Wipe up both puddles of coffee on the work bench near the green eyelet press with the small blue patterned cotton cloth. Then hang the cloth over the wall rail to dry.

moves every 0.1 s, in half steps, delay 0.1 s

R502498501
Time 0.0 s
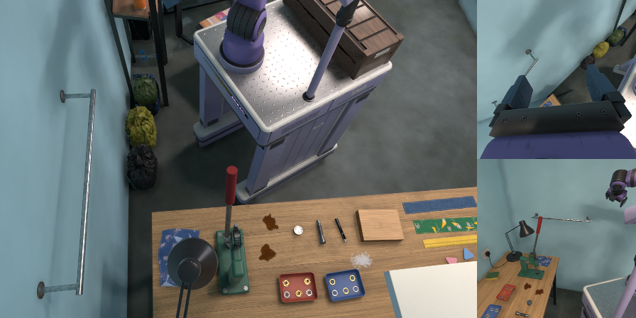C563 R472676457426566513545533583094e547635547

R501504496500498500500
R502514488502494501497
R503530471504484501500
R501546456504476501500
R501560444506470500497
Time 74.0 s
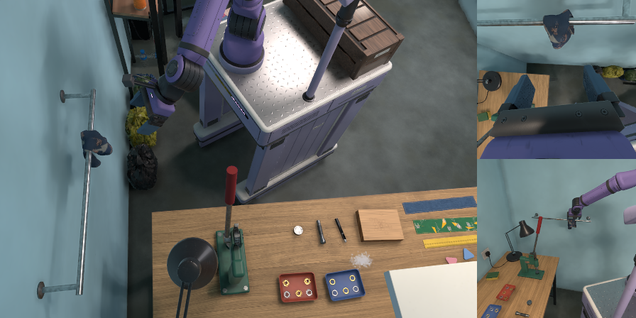C563 R450721387436574479469500595085e519636484

hold
hold
hold
hold
hold
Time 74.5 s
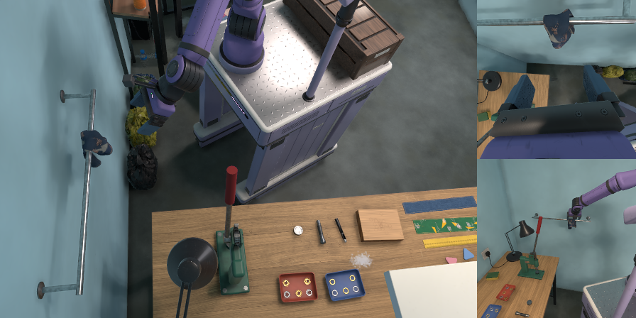C563 R450721387436574479469500595085e519636484

hold
hold
hold
hold
hold
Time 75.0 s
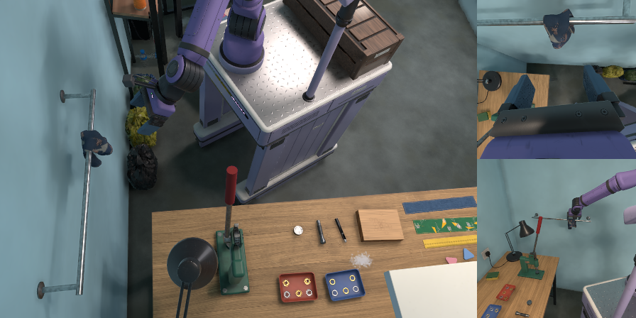C563 R450721387436574479469500595085e519636484

hold
hold
hold
hold
hold
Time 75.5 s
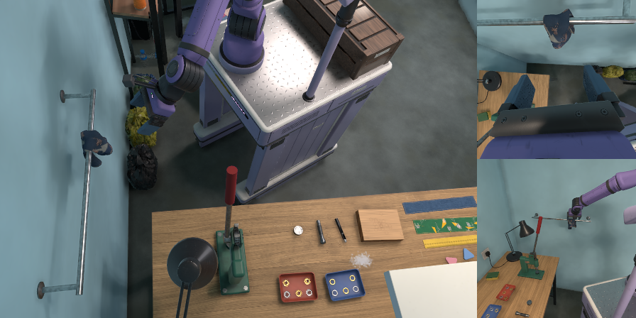C563 R450721387436574479469500595085e519636484

hold
hold
hold
hold
hold
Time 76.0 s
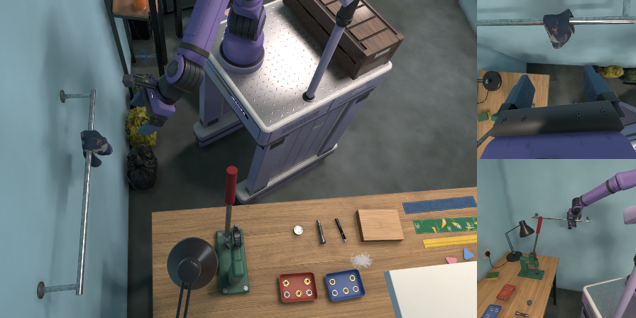C563 R450721387436574479469500595085e519636484

hold
hold
hold
hold
hold
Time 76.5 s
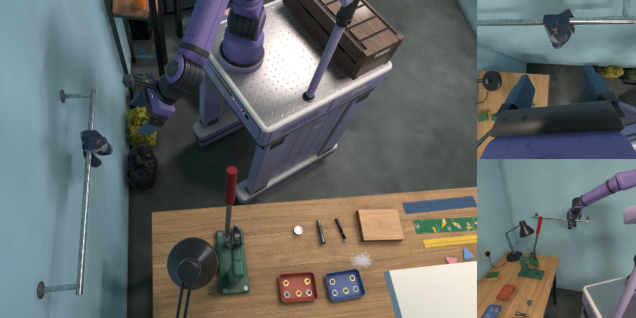C563 R450721387436574479469500595085e519636484

done
